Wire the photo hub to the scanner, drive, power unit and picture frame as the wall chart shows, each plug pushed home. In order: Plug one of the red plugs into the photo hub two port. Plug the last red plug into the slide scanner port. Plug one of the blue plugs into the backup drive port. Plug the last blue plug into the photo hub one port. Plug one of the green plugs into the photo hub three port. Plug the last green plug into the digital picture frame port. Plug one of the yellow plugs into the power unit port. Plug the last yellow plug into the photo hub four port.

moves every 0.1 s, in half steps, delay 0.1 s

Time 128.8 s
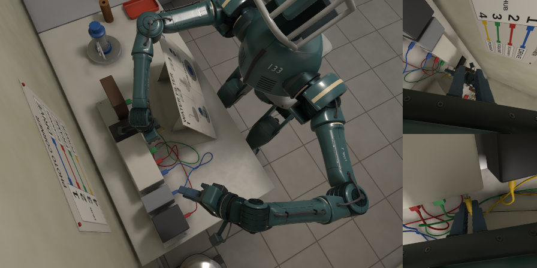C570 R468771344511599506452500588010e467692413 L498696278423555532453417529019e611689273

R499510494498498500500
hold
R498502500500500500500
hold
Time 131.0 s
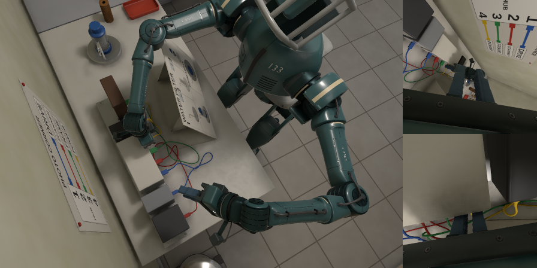C570 R464772341511599507451500587010e469696409 L498696278423555532453417529019e611689273

R504498502
hold
hold
R500500500500500500500
hold
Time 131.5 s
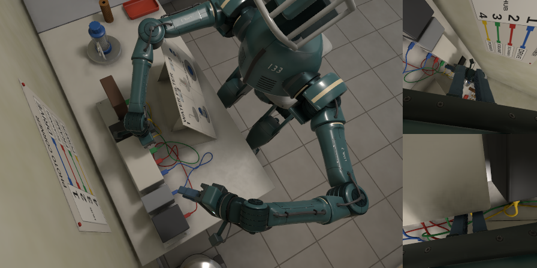C570 R464772341510599506451500587010e468695409 L497696278423555532453417528019e611689273

hold
hold
R502500502500500500510
R502500502500500500509
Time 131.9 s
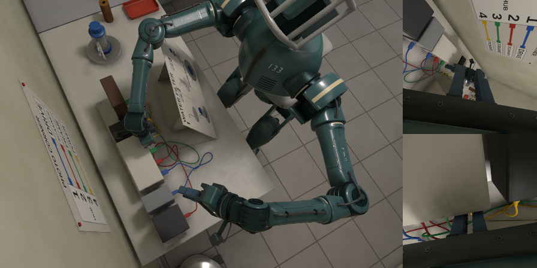C570 R464772341510599506451500587011e468695409 L498696278423555532453417529019e611689273

R498498500
R500496500
R506490501
R509474509
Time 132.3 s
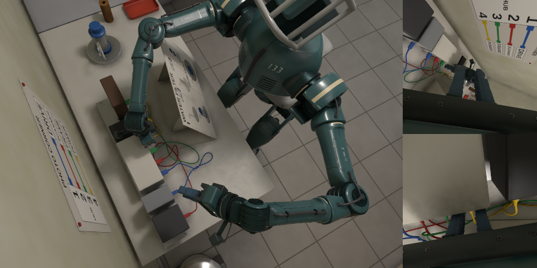C570 R464772341510599506451500587019e468695409 L498696278423555532453417528019e611689273

R508454517
R496432523
R475412527
R458400521502500498500
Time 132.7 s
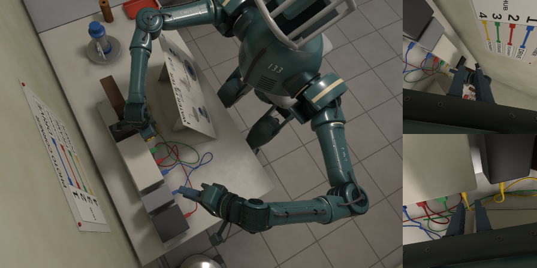C570 R464760345510599506451500587019e467689414 L498696278423555532453417528019e611689273

R448396504
R448404488
R451414477
R461436478500500500500
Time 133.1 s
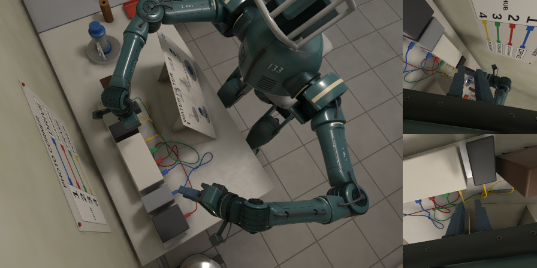C570 R453738345511599506451500587019e467681415 L498696278423555532453417528019e611689273

R474460483
R487480489
hold
hold
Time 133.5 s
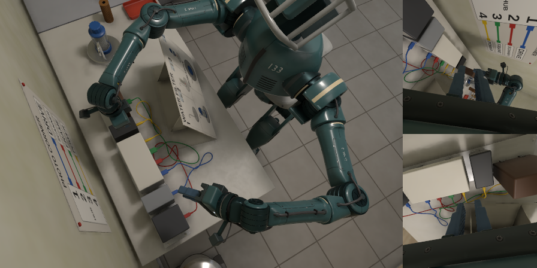C570 R448730342511599506451500587019e471678408 L498696278423555532453417528019e611689273

hold
hold
hold
hold
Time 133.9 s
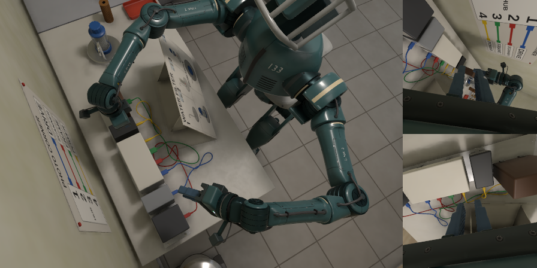C570 R448730342511599506451500587019e471678408 L498696278423555532453417529019e611689273

hold
hold
hold
hold
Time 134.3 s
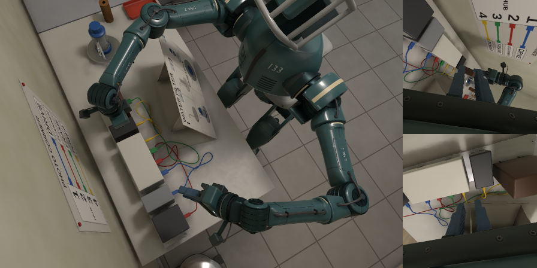C570 R448730342511599506451500587019e471678408 L498696278423555532453417528019e611689273

done
